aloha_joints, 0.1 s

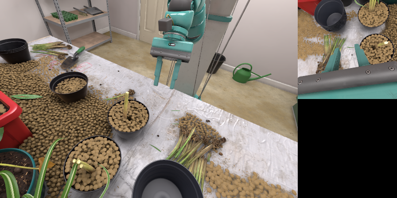R joints 20 17 -29 24 -43 -36 -13, 794 -147 289, 62 6 -78, 2 -100 -6, 37. Torso joints 613. Camera 1115 -117 546, -68 -15 -72, -30 95 9
[0.357, 0.305, -0.511, 0.410, -0.752, -0.635, -0.234, 0.34, 0.613]

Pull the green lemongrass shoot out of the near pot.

[0.356, 0.285, -0.494, 0.428, -0.820, -0.623, -0.305, 0.34, 0.614]
